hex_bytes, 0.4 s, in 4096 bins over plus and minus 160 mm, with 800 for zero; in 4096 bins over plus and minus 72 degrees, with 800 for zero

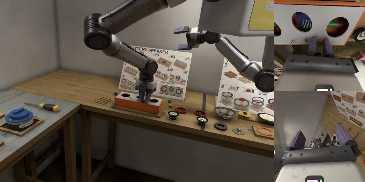R 236 157 1177, -87 21 44, 40 83 38, 94. L 72 444 1003, 0 100 0, 89 0 -46, 20. Base. Camera 519, 3 37 93, 100 -7 0

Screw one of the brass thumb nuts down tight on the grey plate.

800800800800800800000800800800800800800DAF800800800
